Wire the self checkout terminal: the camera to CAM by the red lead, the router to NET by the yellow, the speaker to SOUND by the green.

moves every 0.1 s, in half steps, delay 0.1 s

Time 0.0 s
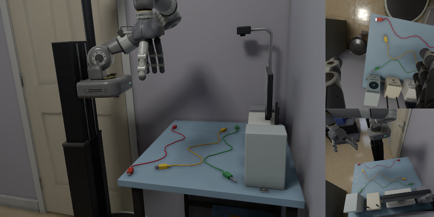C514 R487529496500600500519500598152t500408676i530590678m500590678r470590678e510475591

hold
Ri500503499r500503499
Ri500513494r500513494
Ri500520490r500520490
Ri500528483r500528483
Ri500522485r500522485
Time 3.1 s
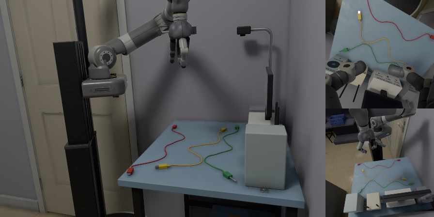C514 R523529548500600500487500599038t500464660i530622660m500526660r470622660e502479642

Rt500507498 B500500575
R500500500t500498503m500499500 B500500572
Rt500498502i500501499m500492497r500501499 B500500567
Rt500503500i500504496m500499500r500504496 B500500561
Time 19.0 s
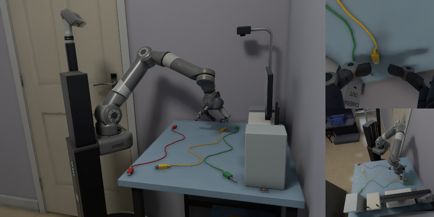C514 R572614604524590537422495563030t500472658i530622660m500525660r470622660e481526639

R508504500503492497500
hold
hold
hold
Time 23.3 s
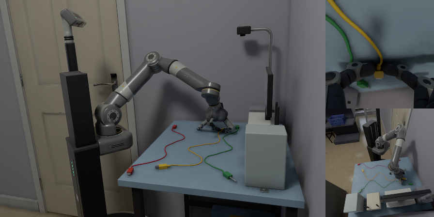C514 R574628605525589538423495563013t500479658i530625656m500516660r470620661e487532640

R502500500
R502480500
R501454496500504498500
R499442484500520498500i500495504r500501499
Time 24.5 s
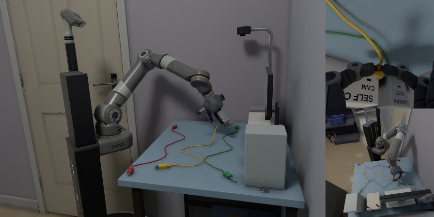C514 R575614585545589504495498600013t500479658i530615666m500516660r470626656e477529651

R503504458496554499500
R511512457496550499500
R521520463498542500500
R527522472498526500500
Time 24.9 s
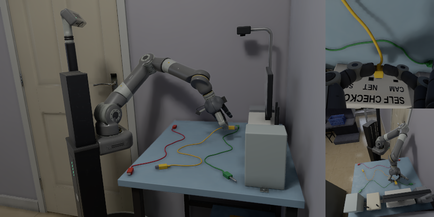C514 R577616577544589488528500596013t500479658i530614666m500516660r470626656e481537657

R527520484
R515512493
hold
R500500500500500500500
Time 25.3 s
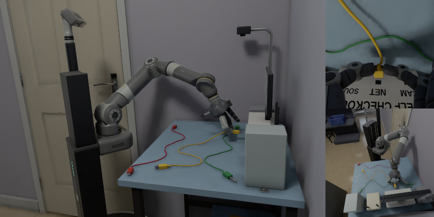C514 R581619574543589485532501595013t500479658i530614666m500516660r470626656e485540656

hold
hold
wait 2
R504498499502500500500
R508496498502502500500
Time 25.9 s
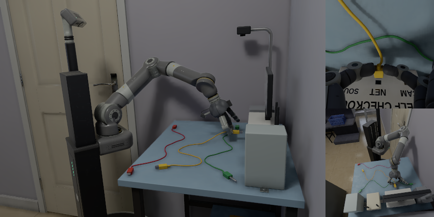C514 R581619574543589486532500595013t500479658i530614666m500516660r470626656e485540655

R511498496504504499500
R512498497
R511498496
R509500496
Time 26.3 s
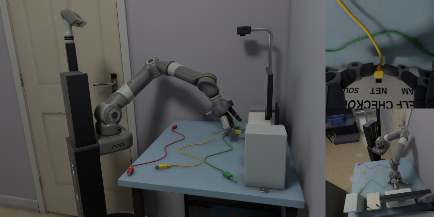C514 R583618574543589486533498594013t500479658i530614666m500516660r470626656e487540653

R510500498
R510500498
R509500496
R511500496
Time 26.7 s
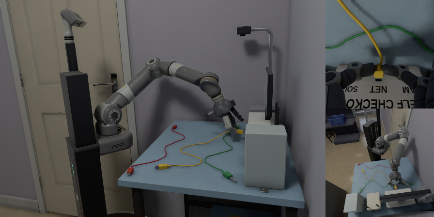C514 R586618573543589486533498594013t500479658i530614666m500516660r470626656e488541652

R511500496
R510498498
R510498498
R509500496
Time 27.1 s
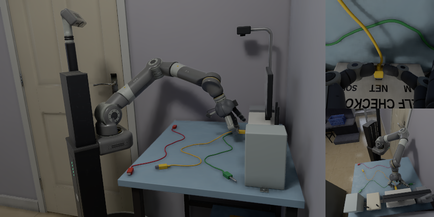C514 R588618572543589486533498594013t500479658i530614666m500516660r470626656e490542651

R513502495
R515500495
R514500497
R515500495
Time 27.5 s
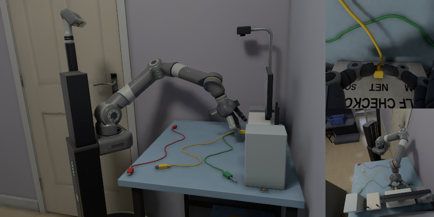C514 R590618571543589486533498594013t500479658i530614666m500516660r470626656e491542650

R517502494
R519502494
R519502494
hold
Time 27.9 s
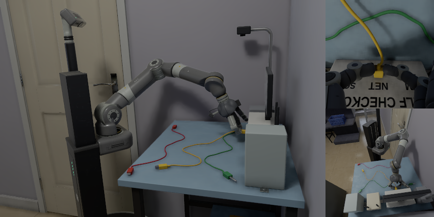C514 R591618571543589487533498594013t500479658i530614666m500516660r470626656e492543649

Ri500508493
hold
hold
R507500496t500510494i500504497m500483491e504508501
R502500500t500502499i500500501m500496498r500501500
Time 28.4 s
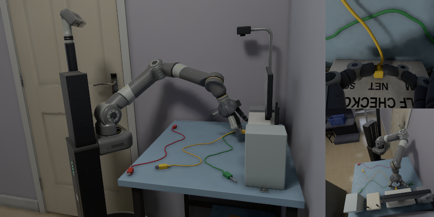C514 R591618571543589486533498594013t500479658i530618663m500516660r470626656e492544649

Rt500499500m500501500
R502496500t500497500i500498502m500503500
R496478501t500496500m500504500
R491458506500502502500t500494500i500505496m500507500
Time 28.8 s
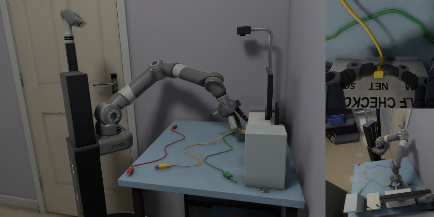C514 R591618571543589486534498594017t500477658i530612667m500518660r470626655e491543650

R481452525503512514500t500496500i500507494r500499501
R474458542505522525500t500499500i500506495
R473478555507528533500i500505496m500501500
R472496559508532537500i500505496r500499501
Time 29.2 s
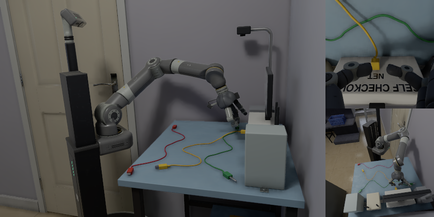C514 R586608578530594485544500590026t500474658i530615665m500524660r470626656e489540650

R472508559511534541500i500505496
R472514559513532540500i500505496
R473518553514528536500i500505496
R476518548515526532500i500505496
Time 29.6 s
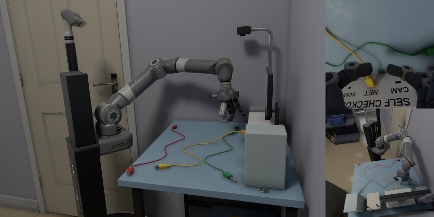C514 R579610591499599489563509577026t500474658i530619662m500524660r470625657e493542645

R481514535513520524500i500505496
R488508521509512514500
R494504511506504507500
hold
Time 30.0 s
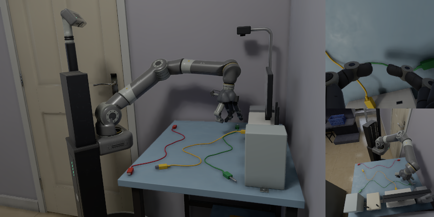C514 R575613598483599497570514570026t500474658i530623658m500524660r470625657e496543640

R500502500i500502498
hold
R500502500t500498500m500502500
R499512494
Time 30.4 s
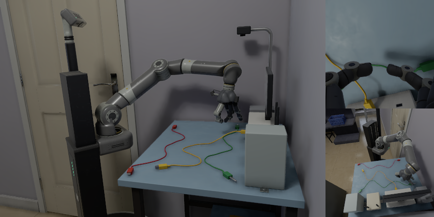C514 R575613598483599498570514570027t500474658i530623659m500524660r470625657e497543639

R497522486i500503497
R498532482
R496538482
R498538490
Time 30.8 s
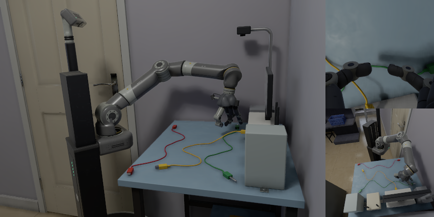C514 R575621594483599498570514570029t500473658i530622659m500525660r470625657e498546640

R499532496
R500522500
R500514500
R500506500
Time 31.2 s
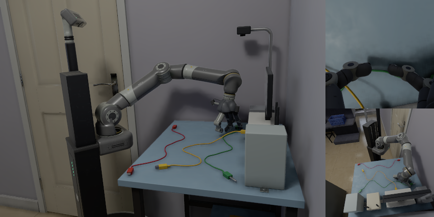C514 R575625594483599498570514570029t500473658i530622659m500525660r470625656e499548641

R498502500r500502498
R485502499
R471502496
R460500496r500501499
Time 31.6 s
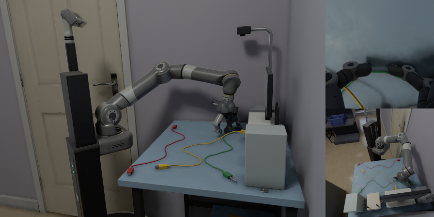C514 R571625594484599498571513570030t500472658i530622659m500525660r470627655e497546643

R456498495e479490527
R458498495
R462500496
R473500498r500497502
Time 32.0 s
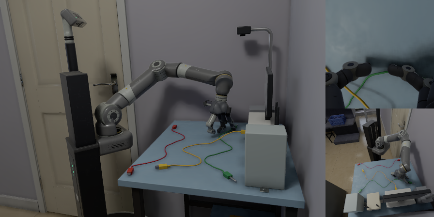C514 R562625593484599498570513570030t500472658i530622659m500525660r470627655e492544648

R484496499
R496476499r500501499
R504458499498496500500r500502498
R511462506497480497500
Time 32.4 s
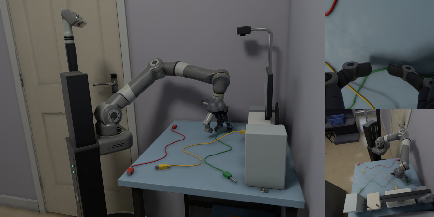C514 R561619593484599497568513572030t500472658i530622659m500525660r470623659e490541649

R515478513496462493500
R516488515496452489500
R515492513497450486500
R515494513499450488500
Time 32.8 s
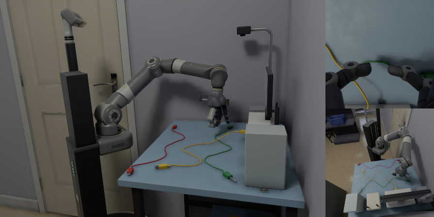C514 R565617596495599491539510592030t500472658i530622659m500525660r470622659e485539654

R515496513499450488500
R517496513501450485500
R515496513501448485500e480490512
R515498513503448487500e483488508
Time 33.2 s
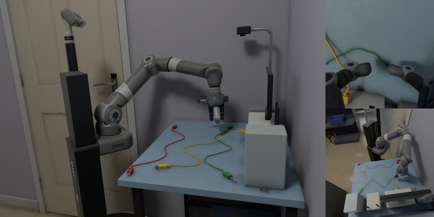C514 R568616598507599492506508600030t500472658i530622659m500525660r470622659e480537657

R517498511505450487500
R517496511506450489500
R515496511506450489500
R517498511508450490500
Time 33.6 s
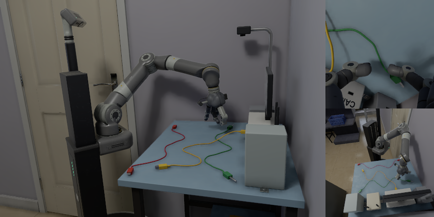C514 R572615601518598501468505595030t500472658i530622659m500525660r470622659e478532654

R516498509510450490500
R518498508510450490500
R517498511510450492500
R517498511511448494500
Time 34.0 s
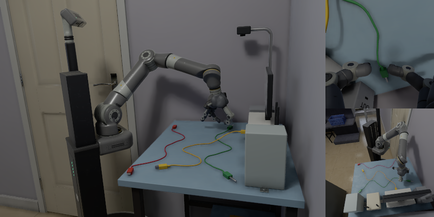C514 R576615604521596516434502575030t500472658i530622659m500525660r470622659e481529646

R518500508513448495500
R518498508513450495500
R518498508514450497500
R519500510514450499500
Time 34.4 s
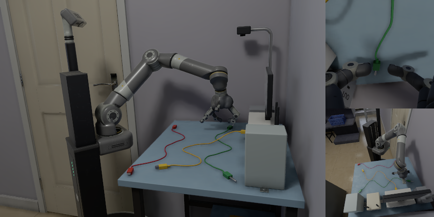C514 R580615607514594532410498543030t500472658i530622659m500525660r470622659e488529634

R521500510514450499500
R519500510512454499500
R516500509510460500500
R511500506508472500500
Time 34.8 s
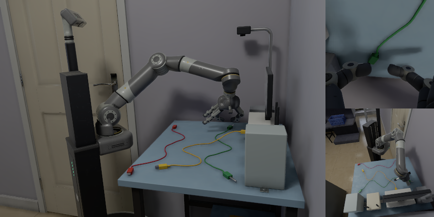C514 R584615609499590544400496506030t500472658i530622659m500525660r470622659e497535623

R507500503506482501500
R503500503504492501500
hold
R500500500500500500500
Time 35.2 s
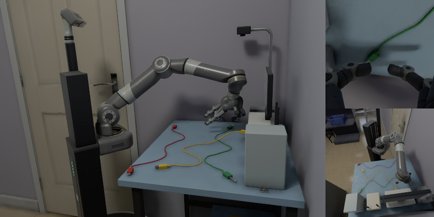C514 R585615610496589545400495500030t500472658i530622659m500525660r470622659e499538619

hold
R500500500500502500500
R500504502500510500500
R499506504500520500500e491494522
R500508508500530500500
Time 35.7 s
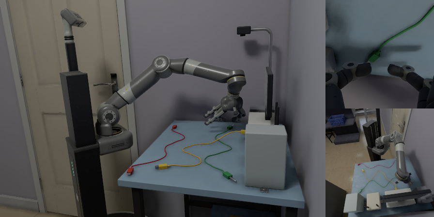C514 R585615610499589546400495508030t500472658i530622659m500525660r470622659e498537621

R503512512500536500500
R500514510500540500500
R500514510500542500500
R501518512498542498500
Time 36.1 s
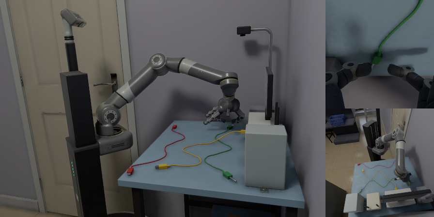C514 R585618612513589544407495537030t500472658i530622659m500525660r470622659e493533629

R501526512498538500500
R500534508500522500500
R500538500
R500532498
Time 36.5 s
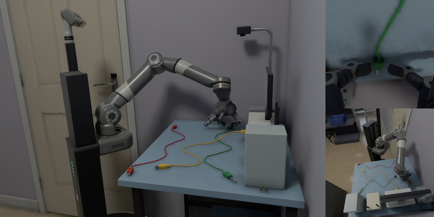C514 R586626614521589541416495553030t500472658i530622659m500525660r470622659e491533635

R500520500
R500508502i500502498
Ri500502498
hold
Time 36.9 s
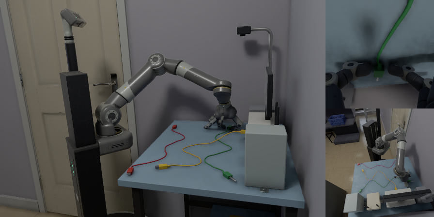C514 R586628614520589541416494553030t500472658i530623658m500525660r470622659e492535634

Ri500503497
Rt500504500i500502498m500495499r500502498
Rt500505500
Rm500495500
Rt500504500m500495500r500503497
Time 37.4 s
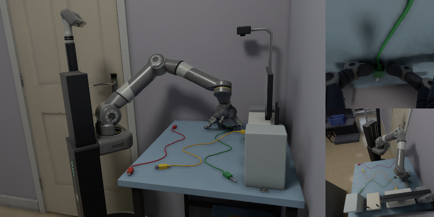C514 R586628614520589541416494553021t500476658i530623658m500521660r470621660e493535634

Rm500495500
Rt500503500m500495500
Rt500503500m500495500
Rt500499500m500499500
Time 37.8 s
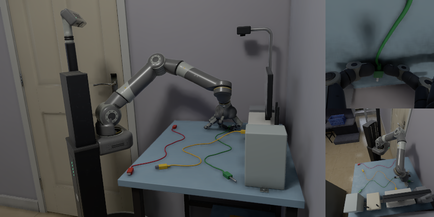C514 R586628614520589541415494553014t500479658i530623658m500516661r470621661e493535634

Rt500504497i500499500m500492495r500502498
Rt500510494i500496503m500483490r500499501
Rt500514492i500492506m500478486r500495504
R500504500t500514492i500490508r500493505
Rt500516491i500490508m500477486r500492506
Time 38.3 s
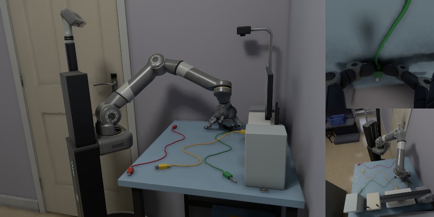C514 R585628614519589541415493553013t500479658i530620661m500515659r470617664e493535634

Ri500490508r500492505
Ri500489508r500492505
Ri500504497r500508494
R504504499i500505496m500476485r500513490
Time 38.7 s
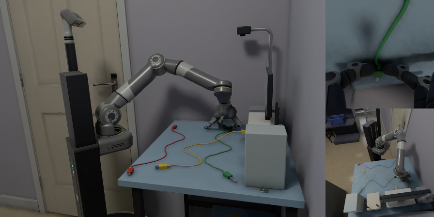C514 R585628614519589542416493553013t500479658i530621661m500516660r470609669e493535634

Ri500503498r500513490
Ri500499501r500510491
Ri500495504r500508494
Ri500494505
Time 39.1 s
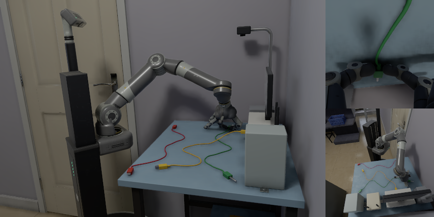C514 R586628614520589541416494553013t500479658i530623659m500516660r470624657e492535634

Ri500495504
hold
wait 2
R500480500
R499456494498504498500
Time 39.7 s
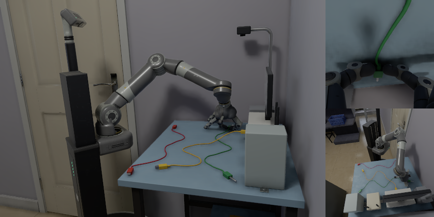C514 R586626614520589541416494553013t500479658i530620661m500516660r470626656e492534634

R491442475497518497500
R482446455499532496500i500499501e463466510
R474462436500544498500
R472480426498550498500
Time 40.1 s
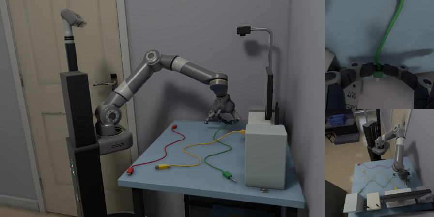C514 R582615604530589534430496571013t500479658i530618662m500516660r470626656e484527636

R469488425498552498500i500501499
R470492427498552500500
R472494426498552500500
R472496426498552500500
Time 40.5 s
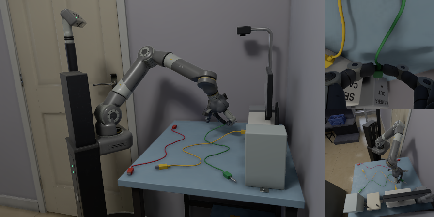C514 R577614589541589521459497591013t500479658i530619662m500516660r470626655e478523639

R472498426496552499500e493508526
R472502426496552501500e500516529
R472504426496552501500e507518525
R476506425496550501500e513522522
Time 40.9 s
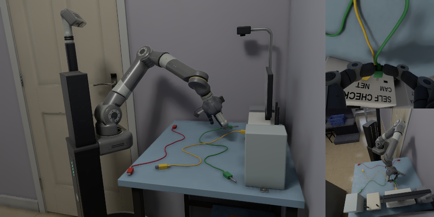C514 R571613572546589502499499600013t500479658i530619662m500516660r470626655e478525644

R487512431496546501500
R501520440498538500500
R514520460498522500500
R521518481498508500500
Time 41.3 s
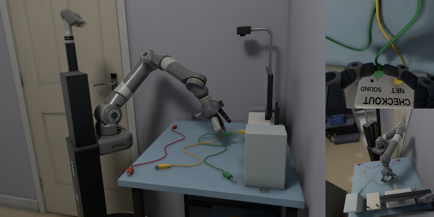C514 R569617557543589486530500595013t500479658i530619662m500516660r470626655e484531645

R515512495
hold
hold
hold
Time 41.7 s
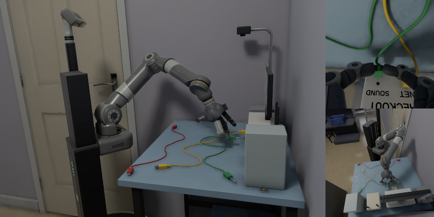C514 R571619556543589485532501595013t500479658i530619662m500516660r470626655e486533644

hold
hold
hold
R502500500502500500500
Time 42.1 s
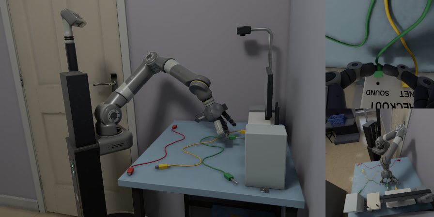C514 R571619556543589485531501595013t500479658i530619662m500516660r470626655e486533644

R505500497506498499500
R509498496507494496500
R509498496507494496500
R509498496506496499500
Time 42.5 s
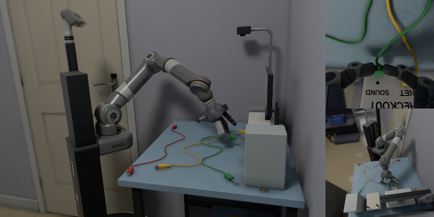C514 R573618555545589491529496596013t500479658i530619662m500516660r470626655e487531640

R512498497
R512500497
R510500498
R509500496
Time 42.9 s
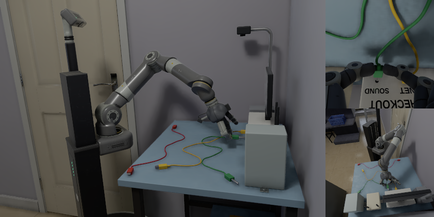C514 R575618555545589492528494596013t500479658i530619662m500516660r470626655e488531637

R509500496
R511500496
R512500497
R512500497
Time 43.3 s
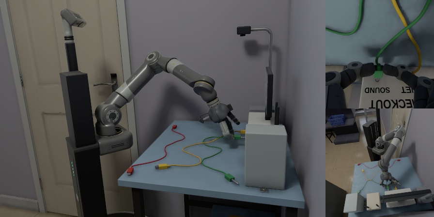C514 R578618554545589492528494596013t500479658i530619662m500516660r470626655e490532636

R509498496
R509500496
R511500496
R514500497
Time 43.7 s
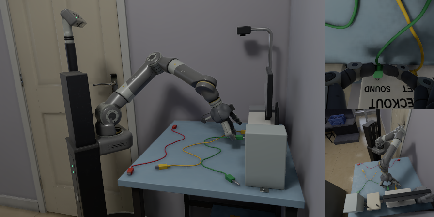C514 R579618553545589492528494596013t500479658i530619662m500516660r470626655e491533635

R516500497
R513500495
R515500495
R518502496
